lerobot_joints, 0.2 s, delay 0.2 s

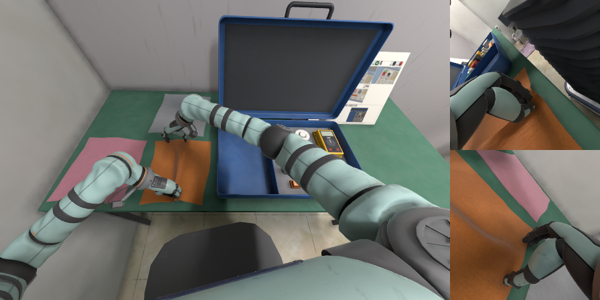R joints 71 11 -53 55 92 -67 -15, 555 95 799, 0 -1 -100, 20 98 -1, 63, tips 12 2 105, 18 77 106, 3 79 106. L joints 25 44 -32 123 103 -95 -18, 328 118 793, 0 0 -100, 21 98 0, 0, tips 16 -37 102, 20 -50 104, 7 -45 105. Torso joints 216. Base. Head -12 49. Camera 150 -15 1324, 52 -13 -85, -20 -98 3
{"right_j1.pos": 70.8, "right_j2.pos": 11.0, "right_j3.pos": -53.0, "right_j4.pos": 55.4, "right_j5.pos": 92.1, "right_j6.pos": -66.7, "right_j7.pos": -15.5, "right_grip.pos": 78, "right_thumb_x.pos": 12.4, "right_thumb_y.pos": 2.2, "right_thumb_z.pos": 104.7, "right_index_x.pos": 17.6, "right_index_y.pos": 77.1, "right_index_z.pos": 105.5, "right_middle_x.pos": 3.0, "right_middle_y.pos": 79.0, "right_middle_z.pos": 105.5, "left_j1.pos": 25.5, "left_j2.pos": 43.6, "left_j3.pos": -32.5, "left_j4.pos": 122.7, "left_j5.pos": 102.6, "left_j6.pos": -94.8, "left_j7.pos": -18.3, "left_grip.pos": 0, "left_thumb_x.pos": 15.9, "left_thumb_y.pos": -37.0, "left_thumb_z.pos": 101.5, "left_index_x.pos": 19.6, "left_index_y.pos": -49.9, "left_index_z.pos": 104.1, "left_middle_x.pos": 6.9, "left_middle_y.pos": -45.4, "left_middle_z.pos": 105.2, "t1.pos": 215.9, "forward.pos": 0.0, "left.pos": 0.0, "turn_left.pos": 0.0, "pan.pos": -11.6, "tilt.pos": 48.8}

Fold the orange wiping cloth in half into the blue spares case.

{"right_j1.pos": 69.1, "right_j2.pos": 14.0, "right_j3.pos": -52.8, "right_j4.pos": 59.8, "right_j5.pos": 92.2, "right_j6.pos": -67.3, "right_j7.pos": -14.4, "right_grip.pos": 77, "right_thumb_x.pos": 12.4, "right_thumb_y.pos": 2.4, "right_thumb_z.pos": 104.6, "right_index_x.pos": 17.6, "right_index_y.pos": 77.8, "right_index_z.pos": 105.5, "right_middle_x.pos": 3.5, "right_middle_y.pos": 77.5, "right_middle_z.pos": 105.8, "left_j1.pos": 25.3, "left_j2.pos": 43.6, "left_j3.pos": -32.5, "left_j4.pos": 122.5, "left_j5.pos": 102.5, "left_j6.pos": -94.8, "left_j7.pos": -18.5, "left_grip.pos": 0, "left_thumb_x.pos": 16.2, "left_thumb_y.pos": -55.8, "left_thumb_z.pos": 92.0, "left_index_x.pos": 17.3, "left_index_y.pos": -36.0, "left_index_z.pos": 98.0, "left_middle_x.pos": 4.5, "left_middle_y.pos": -34.1, "left_middle_z.pos": 99.6, "t1.pos": 215.8, "forward.pos": -0.1, "left.pos": -0.1, "turn_left.pos": 0.0, "pan.pos": -11.6, "tilt.pos": 48.7}
